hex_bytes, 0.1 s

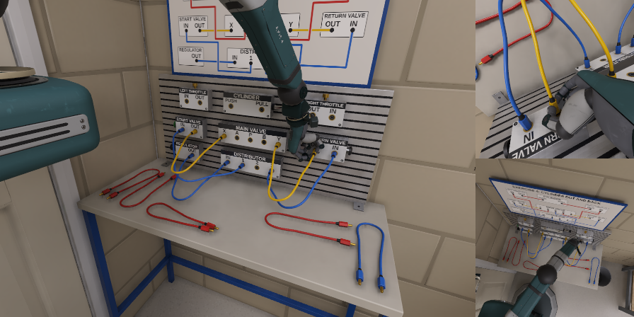R 257 300 747, 84 51 20, -55 79 26, 1, tips 21 34 105, 19 56 107, 7 45 63. Camera 466, 1 39 92, 100 -2 0

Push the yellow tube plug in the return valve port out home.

7FF800800800800800FFF800800800800800800800800800
